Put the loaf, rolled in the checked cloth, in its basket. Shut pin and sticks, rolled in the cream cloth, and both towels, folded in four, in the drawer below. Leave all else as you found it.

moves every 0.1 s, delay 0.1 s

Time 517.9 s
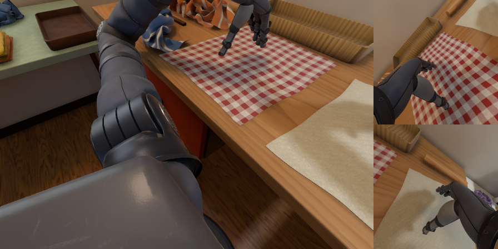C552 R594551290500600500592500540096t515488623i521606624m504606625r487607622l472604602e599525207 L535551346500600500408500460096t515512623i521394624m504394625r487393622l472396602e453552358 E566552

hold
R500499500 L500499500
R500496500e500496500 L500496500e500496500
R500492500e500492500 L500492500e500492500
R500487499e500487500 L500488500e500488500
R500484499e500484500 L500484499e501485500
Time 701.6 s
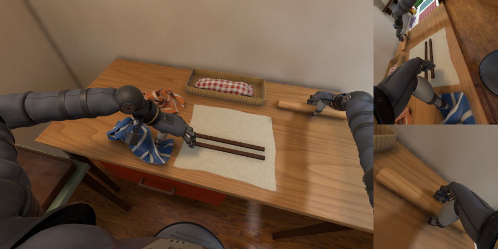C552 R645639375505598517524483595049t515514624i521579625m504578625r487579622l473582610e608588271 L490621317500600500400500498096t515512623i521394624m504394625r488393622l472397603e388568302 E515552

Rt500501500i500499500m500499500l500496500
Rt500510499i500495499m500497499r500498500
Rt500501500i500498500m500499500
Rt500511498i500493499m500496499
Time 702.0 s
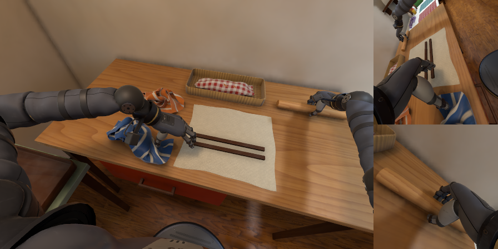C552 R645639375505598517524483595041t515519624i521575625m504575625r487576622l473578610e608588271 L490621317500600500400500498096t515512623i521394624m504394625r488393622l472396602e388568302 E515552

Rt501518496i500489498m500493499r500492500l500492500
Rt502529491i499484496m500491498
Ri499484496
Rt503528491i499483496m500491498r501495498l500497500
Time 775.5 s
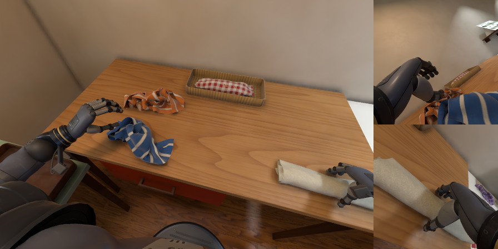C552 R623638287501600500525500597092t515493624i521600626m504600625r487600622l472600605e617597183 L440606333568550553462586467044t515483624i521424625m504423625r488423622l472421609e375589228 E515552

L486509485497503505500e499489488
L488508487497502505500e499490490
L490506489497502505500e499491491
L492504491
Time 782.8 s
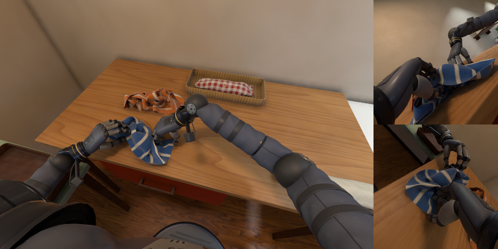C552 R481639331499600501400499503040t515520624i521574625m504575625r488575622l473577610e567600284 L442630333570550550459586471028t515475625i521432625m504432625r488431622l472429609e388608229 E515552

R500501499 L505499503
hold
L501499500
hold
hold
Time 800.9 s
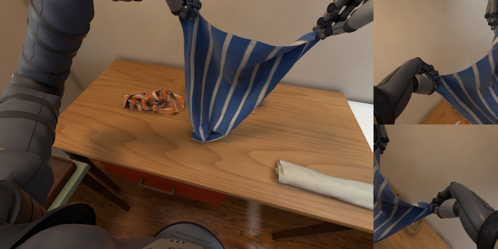C552 R568534332491582556487443581000t515540625i521553626m504550625r488548622l473549609e626566259 L502534349534582545450557435000t517453621i523441626m504444625r488448622l472447609e414562322 E515552

R506473508507502501500 L502474508506498496500
R506475508507503501500 L502475509506498496500
R507476509507503501500 L503476510505498496500
R507478510507502501500 L504478510505498496500
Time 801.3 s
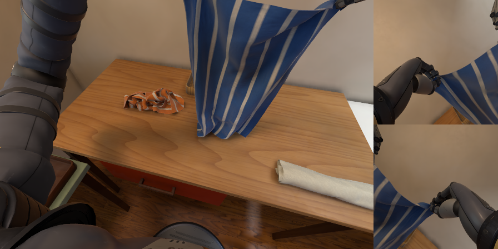C553 R571522335492577564490436576000t515540625i521553626m504550625r488548622l473549609e624562262 L503522353537577552455564438000t517454621i523441626m504444625r488448622l472447609e418558323 E515552

R507479511507502501500 L504481512506497496500
R507481512506503501500 L504482513506497496500
R506483514506503500500 L504483514505498497500
R507484516506503500500 L505484517505498497500
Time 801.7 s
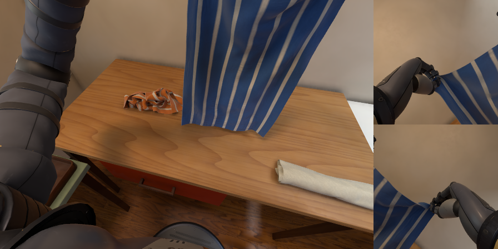C552 R574513340493570571494429570000t515540625i521553626m504550625r488548622l473549609e623560265 L505513358539570559461571442000t517454621i523441626m504444625r488448622l472447609e421556325 E515552

R508484519506503500500 L506485520505497497500
R509486523506503500500 L507486523505497497500
R509487525506502501500 L507487525505497497500
R509489525506502501500 L507489525505497497500
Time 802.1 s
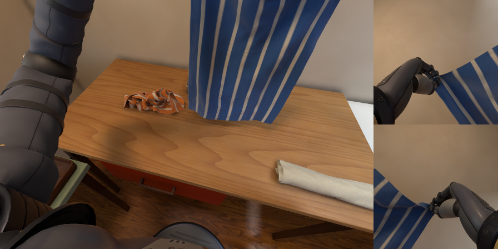C552 R577506349496564576497423564000t515540625i521553626m504550625r488548622l473549609e620558268 L507507366540564565466577446000t517454621i523441626m504444625r488448622l472447609e425554326 E515552

R508490524506503500500 L507490524505497497500e507498502
R506493519505503500500 L506493519
R504496513 L504495514502499498500
R502498507 L502498507
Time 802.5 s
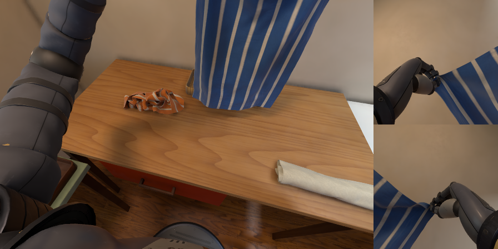C553 R581502359498558581499419558000t515540625i521553626m504550625r488548622l473549609e617558272 L510503377540559570470581449000t517454621i523441626m504444625r488448622l472447609e429553327 E515552

R501499502501500500500
L500500499501500500500
hold
R500499499
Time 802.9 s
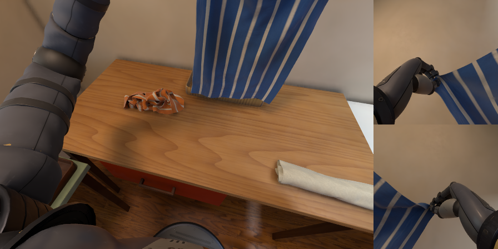C553 R581502361498557582500418557000t515540625i521553626m504550625r488548622l473549609e617559272 L511502379540558571471582450000t517454621i523441626m504444625r488448622l472447609e430554327 E515552

hold
R500499499
hold
hold
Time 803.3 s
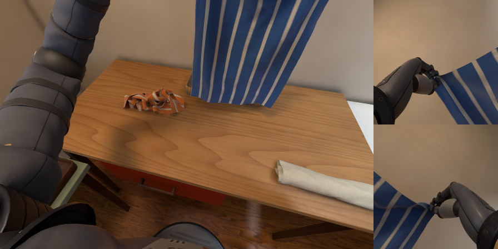C553 R581502361498557582500418557000t515540625i521553626m504550625r488548622l473549609e617559272 L511502379540557572471582450000t517454621i523441626m504444625r488448622l472447609e430554327 E515552

hold
hold
hold
hold
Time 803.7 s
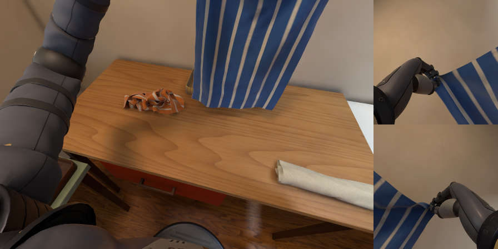C552 R581502360498557582500418557000t515540625i521553626m504550625r488548622l473549609e617559272 L511502379540557571471582450000t517454621i523441626m504444625r488448622l472447609e430554327 E515552

hold
hold
hold
hold
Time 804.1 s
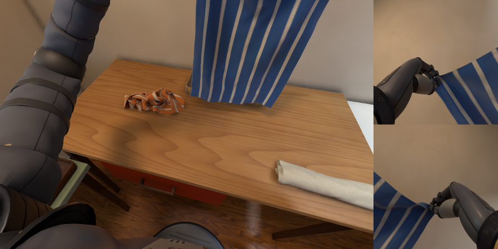C552 R581502360498557582500418557000t515540625i521553626m504550625r488548622l473549609e617559272 L511502379540557571471582450000t517454621i523441626m504444625r488448622l472447609e430554327 E515552

hold
hold
hold
hold
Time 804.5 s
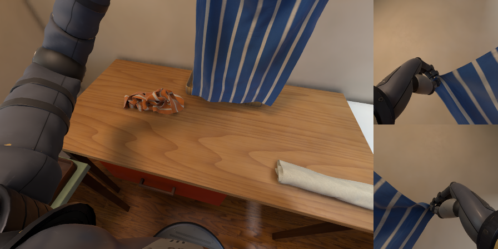C552 R581502360498557582500418557000t515540625i521553626m504550625r488548622l473549609e617559272 L511502379540557571471582450000t517454621i523441626m504444625r488448622l472447609e430554327 E515552

hold
hold
hold
hold
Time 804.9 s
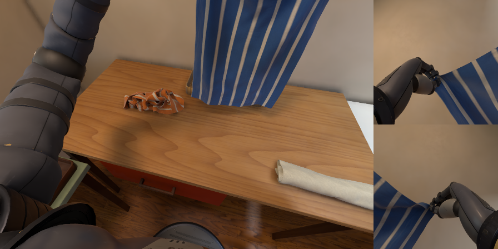C552 R581502360498557582500418557000t515540625i521553626m504550625r488548622l473549609e617559272 L511502379540557571471582450000t517454621i523441626m504444625r488448622l472447609e430554327 E515552

hold
hold
hold
hold
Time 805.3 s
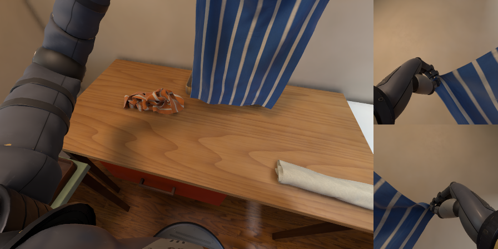C552 R581502360498557582500418557000t515540625i521553626m504550625r488548622l473549609e617559272 L511502379540557571471582450000t517454621i523441626m504444625r488448622l472447609e430554327 E515552

hold
hold
hold
hold
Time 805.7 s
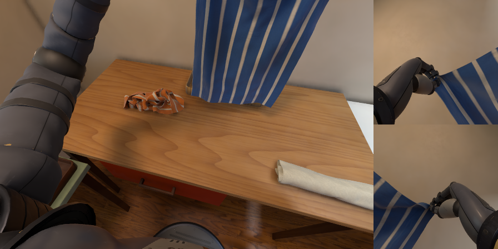C552 R581502360498557582500418557000t515540625i521553626m504550625r488548622l473549609e617559272 L511502379540557571471582450000t517454621i523441626m504444625r488448622l472447609e430554327 E515552

hold
hold
hold
hold
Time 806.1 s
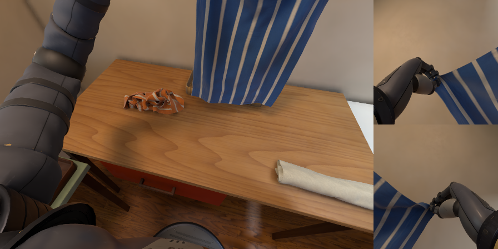C552 R581502360498557582500418557000t515540625i521553626m504550625r488548622l473549609e617559272 L511502379540557571471582450000t517454621i523441626m504444625r488448622l472447609e430554327 E515552

hold
hold
hold
hold
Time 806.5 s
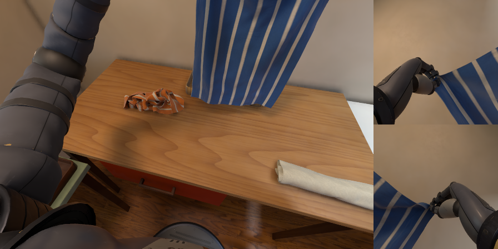C552 R581502360498557582500418557000t515540625i521553626m504550625r488548622l473549609e617559272 L511502379540557571471582450000t517454621i523441626m504444625r488448622l472447609e430554327 E515552

hold
hold
R499503499499500500500 L499504499499500500500
R498508497498500500500 L498508497498500501500
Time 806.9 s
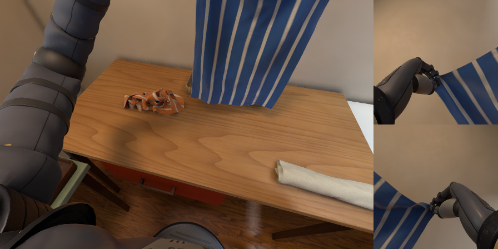C552 R581502360498557582500418557000t515540625i521553626m504550625r488548622l473549609e617559272 L511502379540557571471582450000t517454621i523441626m504444625r488448622l472447609e430554327 E515552

R497515495497500500500 L497514495497500501500
R497519493496500499500 L496518493496501502500
R497520491495499499500 L496520491496501502500
R496519489495499500500 L496519490496501502500
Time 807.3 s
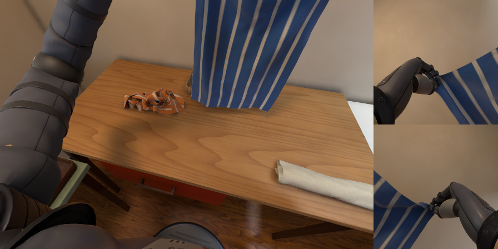C553 R580509358499561579499421561000t515540625i521553626m504550625r488548622l473549609e618561271 L509509376539562568469579447000t517453621i523441626m504444625r488448622l472447609e427556326 E515552

R496518487494498500500 L496517488495502503500
R496515486494498499500 L496515486494502503500
R496513484493497499500 L496513483494502503500
R495513481493497500500 L495512481495503504500
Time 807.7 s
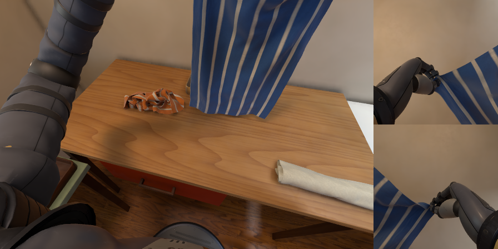C553 R578516352497568574497426567000t515540625i521553626m504550625r488548622l473549609e620563268 L508516371538568563465573442000t517453621i523441626m504444625r488448622l472447609e424559325 E515552

R495512479493497500500 L495511479495503504500
R495511478494498499500 L495511478494503504500
R495510478494498499500 L494511478494503504500
R494510478493497500500e508497490 L494511478494502504500
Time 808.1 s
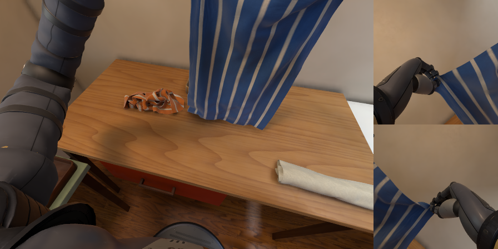C552 R576522343495574567493433574000t515540625i521553626m504550625r488548622l473549609e623564264 L506522362537575555459567438000t517453621i523441626m504444625r488448622l472447609e421559324 E515552

R494510478493497500500 L494511478494502504500e493497498
R494511478493497499500 L495511478494503504500e490495497
R495512479493497499500 L495511479494503504500e491496497
R495513480493497499500 L494512480494503504500e496499498
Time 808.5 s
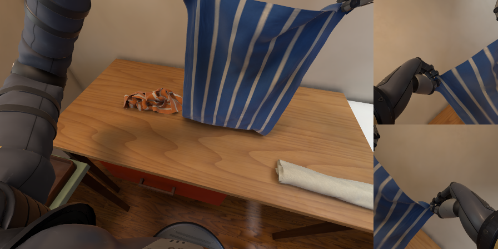C552 R574526334493580559490441580000t515541625i521553626m504550625r488548622l473549609e626562260 L503526352534581548453559434000t517453621i523441626m504445625r488448622l472447609e418557323 E515552

R495512481492497499500 L495513481494503504500m501506497
R495514481492497498500 L495514481494503505500
R495513481492497498500 L495513481494503505500
R495514481492497499500 L495513481494503505500
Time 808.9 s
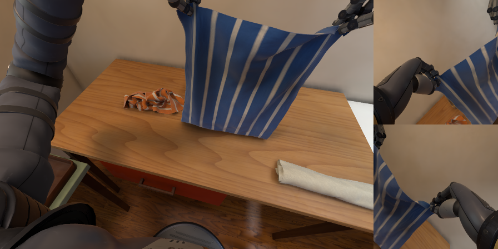C553 R572532325493586550485450585000t515541625i522553626m504550625r488548622l473549609e628562256 L501532343531587539446550432000t517453621i523441626m504445625r488448622l472447609e416558322 E515552

R495514481492497499500 L496514481494503506500
R495515481492497498500 L496515481494503506500
R495514482492497498500 L496515482494503505500
R495515483492497498500 L496515483493503505500
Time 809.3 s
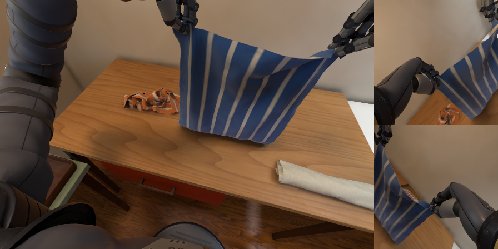C552 R570539317493592539480460590000t515541625i522553626m504550625r488548622l473549609e629562254 L499539335525592530440540431000t517453621i523441626m504445625r488448622l472447609e415558322 E515552

R495516483492497499500 L496515483493504505500
R495516484492497499500 L496516483494504505500e492496496
R496516485492496498500 L496517484494503505500e486493494
R496517485492496498500 L496517485494503506500
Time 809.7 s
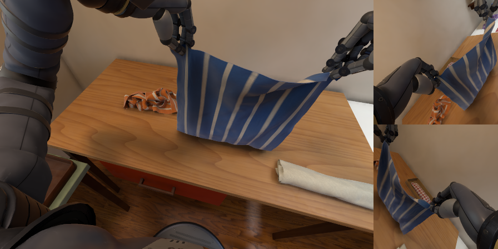C553 R567545309493596528475471593000t515541625i522553626m504550625r488548622l473549609e630562252 L497545327520596521434529431000t517453621i523441626m504445625r488448622l472447609e413558321 E515552

R495518485493496498500 L497518486495504506500
R496519486493496498500 L498519486495504505500
R497520487493496497500 L498519487495504505500
R497520488493496497500 L497520487495504506500
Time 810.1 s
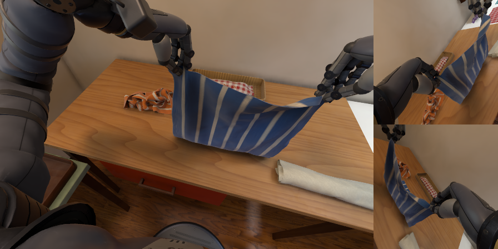C552 R566554303495598517469482593000t515541625i522553626m504551625r488548622l473549609e631564249 L495554321513598512428518433000t517453621i523441626m504445625r488448622l472447609e410558320 E515552

R496520488493496497500 L497521487495504506500t501482491
R496521489493496498500 L497521488495504506500
R496521490493496498500 L498521489495504505500
R497519491493497498500 L498519491495503505500
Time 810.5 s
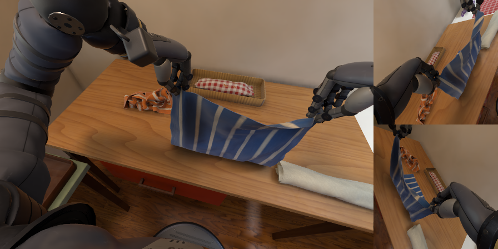C552 R564563298498600507463493593000t515541625i522553626m504551625r488548622l473549609e632566247 L494563316505600505423507436000t517453621i523441626m504445625r488448622l472447609e410561320 E515552

R498515493495498498500 L498515493496502504500
R499511495496498499500 L499511495497502503500
R499505497
L500501499
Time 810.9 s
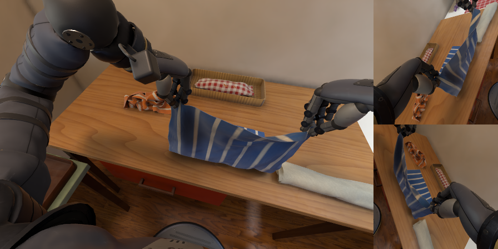C552 R564569295500600500460500592000t515541625i522553626m504551625r488548622l473549609e632568245 L493569313500600499421500439000t517452621i523441626m504445625r488448622l472447609e409564319 E515552

hold
R500500500
hold
hold
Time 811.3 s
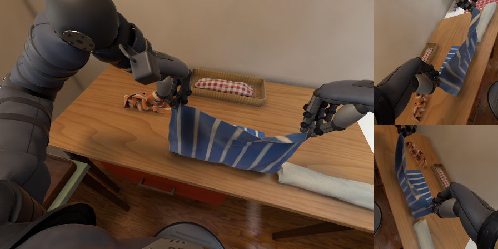C552 R564569294500600500460500592000t515541625i522553626m504551625r488548622l473549609e632569245 L493569313500600499421500439000t517452621i523441626m504445625r488448622l472447609e409564319 E515552

hold
hold
hold
hold
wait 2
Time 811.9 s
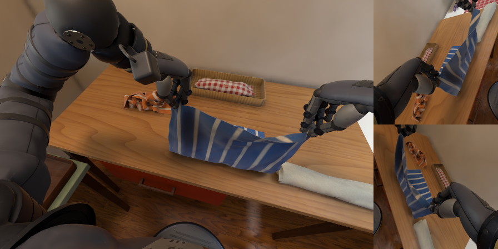C552 R564569294500600500460500592000t515541625i522553626m504551625r488548622l473549609e632569245 L493569313500600499421500439000t517452621i523441626m504445625r488448622l472447609e409564319 E515552

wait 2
R499504498 L499504498
R498509495 L497509496
R497514493 L496514494
R496517492 L495518494501500500500
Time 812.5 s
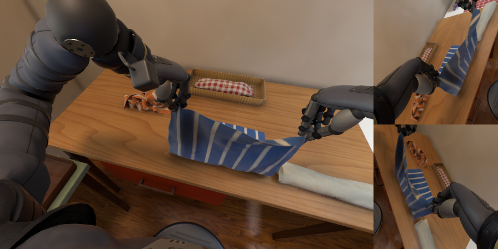C553 R563571293500600500460500592000t515541625i522553626m504551625r488548622l473549609e632569244 L492571312500600499421500439000t517452621i523441626m504445625r488448622l472447609e408565318 E515552

R496520493 L496520496
R497520496 L496520498
R499519500500501500500 L498518501
R501517503499501499500 L500517504499499501500
